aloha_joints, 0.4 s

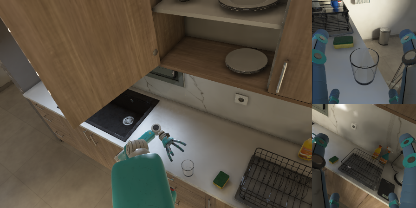R joints 54 80 10 82 -49 90 -88, 407 -394 1551, 42 86 -30, 74 -51 -43, 126, tips 0 -73 123, 72 0 123, 0 72 123, -72 0 123. L joints -28 25 35 110 -69 92 -127, 233 389 1043, 46 -85 -27, -53 -50 68, 126, tips 0 73 123, 73 0 123, 0 -72 123, -73 0 123. Torso joints 615. Camera 125 -437 2327, 3 71 -70, 97 -19 -15
[-0.485, 0.432, 0.606, 1.923, -1.206, 1.602, -2.210, 1.00, 0.000, 0.073, 0.123, 0.073, 0.000, 0.123, 0.000, -0.072, 0.123, -0.073, 0.000, 0.123, 0.946, 1.400, 0.175, 1.429, -0.861, 1.573, -1.544, 1.00, 0.000, -0.073, 0.123, 0.072, 0.000, 0.123, 0.000, 0.072, 0.123, -0.072, 0.000, 0.123, 0.615]

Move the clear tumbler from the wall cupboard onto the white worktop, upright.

done
